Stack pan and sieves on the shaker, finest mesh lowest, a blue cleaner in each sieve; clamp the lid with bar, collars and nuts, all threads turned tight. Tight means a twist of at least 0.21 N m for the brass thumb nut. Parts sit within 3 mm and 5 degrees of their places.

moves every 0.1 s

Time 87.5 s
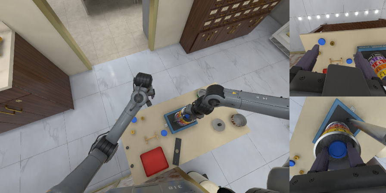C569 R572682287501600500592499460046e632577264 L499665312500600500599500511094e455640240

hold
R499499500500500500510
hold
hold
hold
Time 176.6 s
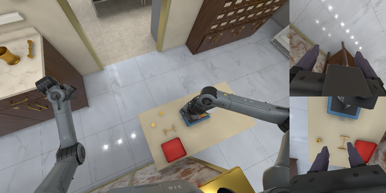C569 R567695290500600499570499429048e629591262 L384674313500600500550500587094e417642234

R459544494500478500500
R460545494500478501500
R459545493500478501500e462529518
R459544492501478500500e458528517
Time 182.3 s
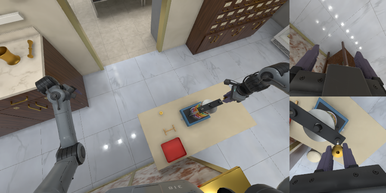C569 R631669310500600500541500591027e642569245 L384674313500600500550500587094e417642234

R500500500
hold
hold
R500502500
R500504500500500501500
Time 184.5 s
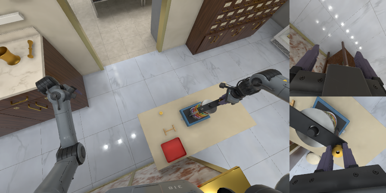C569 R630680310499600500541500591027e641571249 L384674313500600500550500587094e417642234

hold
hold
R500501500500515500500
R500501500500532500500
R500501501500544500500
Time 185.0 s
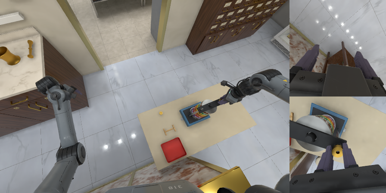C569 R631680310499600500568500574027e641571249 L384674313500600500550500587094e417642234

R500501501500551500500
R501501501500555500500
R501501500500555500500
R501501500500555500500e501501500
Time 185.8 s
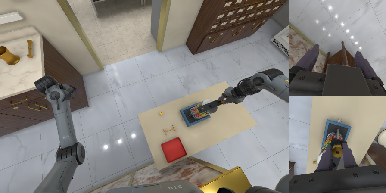C569 R631679310500600500566500425027e642572247 L384673313500600500550500587094e416642234

R501501500500555500500e500501500
R500501500500555500500
R500501500500555500500
R500501500500555500500
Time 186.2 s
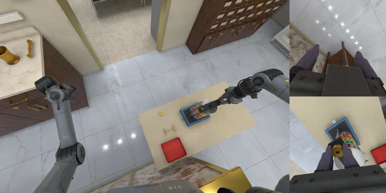C569 R631679310500600500487500401027e642573247 L384673313500600500550500587094e416642234

R500501500500555500500e499500502
R500501500500555500500
R500501500500555499500
R500501500500555499500
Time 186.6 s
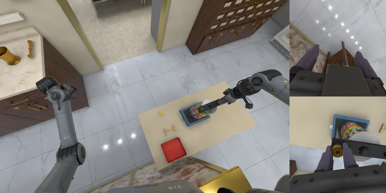C569 R631680310501600500417500444027e641575247 L384675313500600500550500587094e417642234

R500501500500555500500
R500501500500555500500
R500501500500555500500
R500501500500555500500e500499502
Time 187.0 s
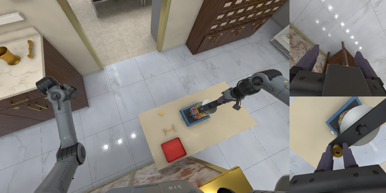C569 R631680310500600499403500525027e641576247 L384674313500600500550500587094e417642234

R500501500500554500500
R500501500500547500500
R500502500500534500510
R500502500500506500500
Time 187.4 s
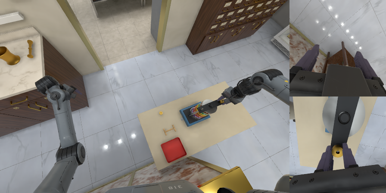C569 R631679310500600499433500574027e641576247 L384674313500600500550500587094e417642234

R500501500500477500500
R500501500500457500500
R500501501500447500500
R500500501500445500500
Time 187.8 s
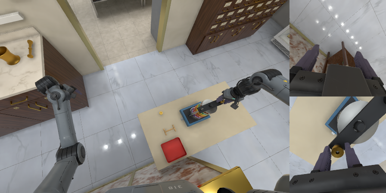C569 R631680310500600499401500517037e641576247 L384674313500600500550500587094e417642234

R500500500500445500500e500495501
R501500500500445500500
R500499500500445500500
R500500500500445500500
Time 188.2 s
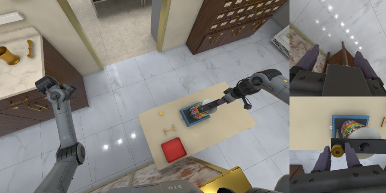C569 R631680310501600500422500437037e641574247 L384674313500600500550500587094e417642234

R500500500500445500500
R500500500500445500500
R500500500500444500500e500496501
R500500500500445500500
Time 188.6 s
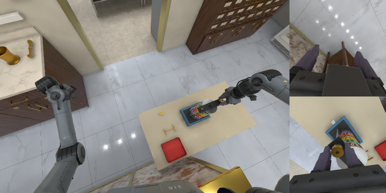C569 R631680310501600500496500400037e641574247 L384674313500600500550500587094e417642234

R500500501500445500500
R500500500500445500500
R500500500500445500500
R501500500500445500500
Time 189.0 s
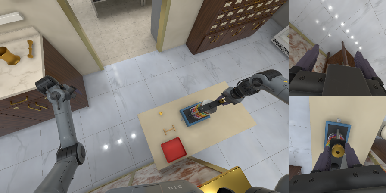C569 R631680310500600501572500431037e641573247 L384674313500600500550500587094e417642234

R500500500500444500500e500495501
R500500500500445500500
R500500500500445500500
R500500500500445500500
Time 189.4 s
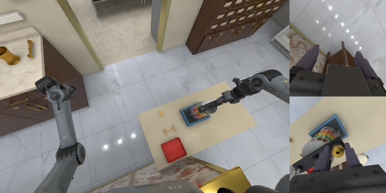C569 R631680310500600501600500509037e641572248 L384674313500600500550500587094e417642234

R500500500500445500500
R500500500500445500500
R500500500500445500500e499494502
R500500500500445500500
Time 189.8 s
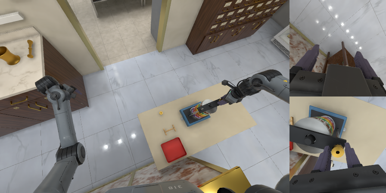C569 R631680310500600500559500581037e641571249 L384674313500600500550500587094e417642234

R500500500500446500463
R500500500499453500500
R500500500500462500500
R500500500500479500500
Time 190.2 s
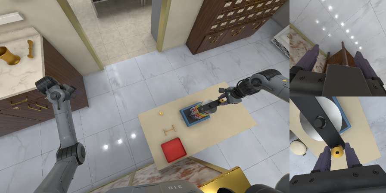C569 R631680310499600500499500600035e641570249 L384674313500600500550500587094e417642234

hold
R500500500500499500500
hold
hold
hold
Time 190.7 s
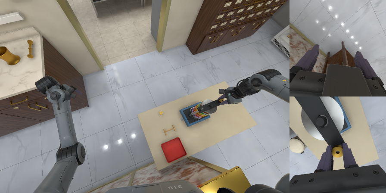C569 R631680310500600500496500600027e641570249 L384674313500600500550500587094e417642234

R500500500500516500500
R500500500500532500500
R500500500500544500500
R500500500500551500500
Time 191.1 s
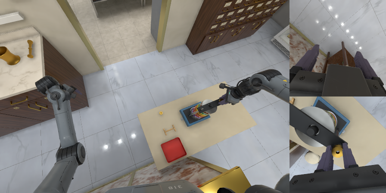C569 R631680310499600500547500588027e641571249 L384674313500600500550500587094e417642234

R500500500500554500500e501501499
R500500501500555500500
R500500501500555500500
R500500501500556500500
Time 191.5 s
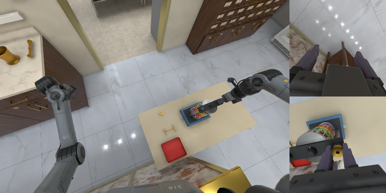C569 R631679310499600500597500523027e641571248 L384673313500600500550500587094e417642234

R500500500500556500500
R500500500500555500500e500498500
R500500501500555500500
R500500501500555500500
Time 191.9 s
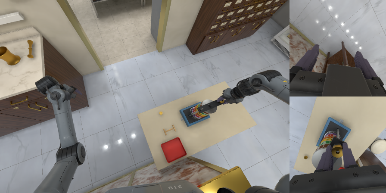C569 R631680310500600501582500442027e641572248 L384674313500600500550500587094e417642234

R501500501500555500500
R501500500500556500500
R501500500500556500500
R500500500500555500500
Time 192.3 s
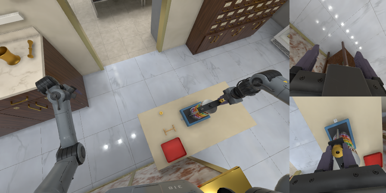C569 R631680310500600500510500400027e641574247 L384674313500600500550500587094e417642234

R500500500500555500500
R501500500500555500500
R501500500500555500500e500499501
R501500500500555500500
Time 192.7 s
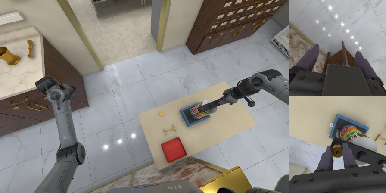C569 R631680310501600500432500427027e641574247 L384674313500600500550500587094e417642234

R500500500500555500500
R500500500500556500500
R500500500500556500500
R500500500500555500500
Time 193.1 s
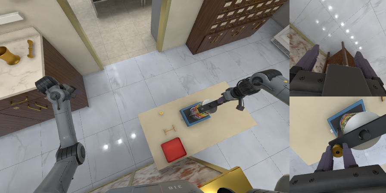C569 R631680310500600500400500503027e641575247 L384674313500600500550500587094e417642234

R500500500500555500500
R500500500500554500500e500499500
R500500500500547500500
R500500500500535500510
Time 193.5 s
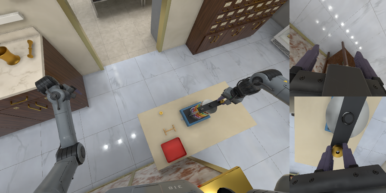C569 R631680310500600499429500571027e641576247 L384674313500600500550500587094e417642234

R500500500500506500500
R500500500500476500500
R500500500500458500500
R500500500500449500500
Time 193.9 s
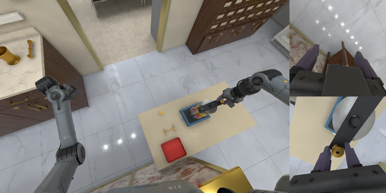C569 R631680310500600500407500538037e641576247 L384674313500600500550500587094e417642234

R500500500500445500500
R500500500500444500500e500496502
R500500500500445500500
R500500501500445500500
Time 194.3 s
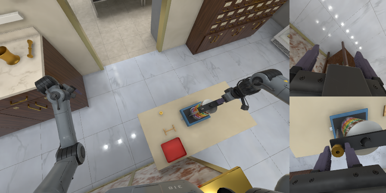C569 R631680310500600500411500455037e641574247 L384673313500600500550500587094e417642234

R501500500500445500500
R500500500500445500500
R500500500500445499500e500496501
R500500500500444500500
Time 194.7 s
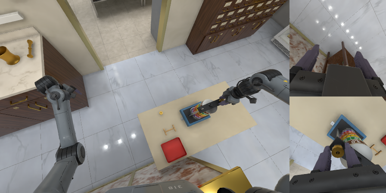C569 R631680310501600500475500403037e641573247 L384673313500600500550500587094e416642234

R500500500500445500500
R500500500500445500500
R500500501500445500500
R500500501500445500500e499496502
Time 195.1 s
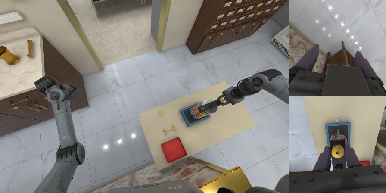C569 R631680311500600501556500417037e641573247 L384673313500600500550500587094e416642234

R500500500500445500500
R500500500500445500500
R500500499500445500500
R500500500500444500500
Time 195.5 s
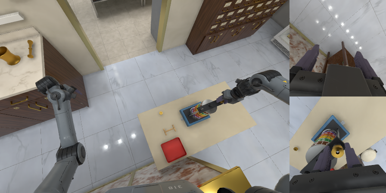C569 R631680310500600501599500488037e641573248 L384674313500600500550500587094e417642234

R500500500500444500500
R499500500500445500500e499494503
R500500500500445500500
R500500501500445500500
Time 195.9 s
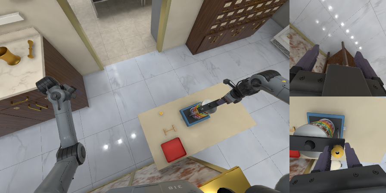C569 R631681311500600500574500567037e641571249 L384675313500600500550500587094e417642234

R500500499500445500500
R500500499500446501463
R500500500500453500500
R500500501500463500500
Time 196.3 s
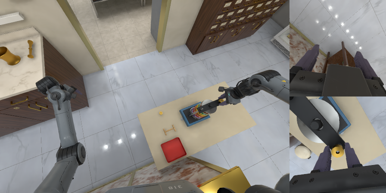C569 R631681310499600500508500600037e641571249 L384675313500600500550500587094e417642234

R500500500500479500500
hold
R500499500500499500500
hold
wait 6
